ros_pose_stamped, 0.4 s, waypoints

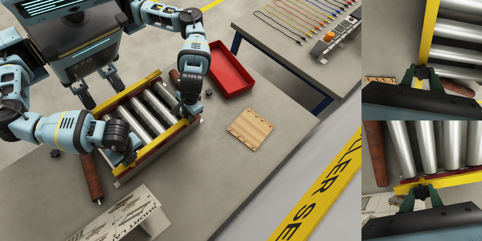R 616 -144 951, 0 0 -100, -4 100 0, 33. L 614 143 951, 0 0 -100, -100 7 0, 33. Base. Camera 922 -191 1716, -35 34 -87, 65 76 3
right_pose: {position: {x: 0.6160, y: -0.1444, z: 0.9508}, orientation: {x: -0.021, y: 1.000, z: 0.001, w: 0.001}}
right_gripper: {position: 0.0334}
left_pose: {position: {x: 0.6143, y: 0.1434, z: 0.9510}, orientation: {x: 0.683, y: -0.731, z: 0.002, w: 0.001}}
left_gripper: {position: 0.0334}
base: {forward: 0.0000, left: 0.0000, turn_left: 0.000}

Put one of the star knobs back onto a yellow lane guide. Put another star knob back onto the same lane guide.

right_pose: {position: {x: 0.6153, y: -0.1453, z: 0.9467}, orientation: {x: 0.444, y: 0.896, z: -0.005, w: 0.004}}
right_gripper: {position: 0.0234}
left_pose: {position: {x: 0.6143, y: 0.1433, z: 0.9461}, orientation: {x: 0.267, y: -0.964, z: 0.000, w: -0.003}}
left_gripper: {position: 0.0234}
